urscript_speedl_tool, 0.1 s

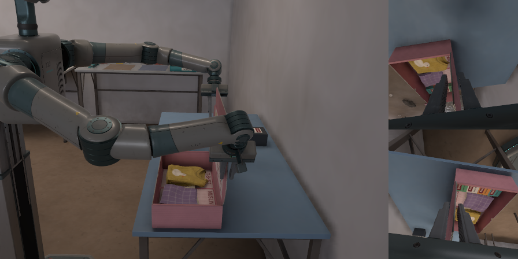R 117 508 978, -1 82 57, -100 0 -1, 19. L 109 509 1550, 0 82 -57, 100 0 1, 25. Base. Camera 752, 1 34 94, 100 -3 0

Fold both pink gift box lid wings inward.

speedl(in_tool([0.000, 0.000, 0.000, 0.00, 0.00, 0.00]), a=5) # right
rq_move(217) # right
speedl(in_tool([0.000, 0.000, 0.000, 0.00, 0.00, 0.00]), a=5) # left
rq_move(211) # left
set_base([0.000, 0.000, 0.00])
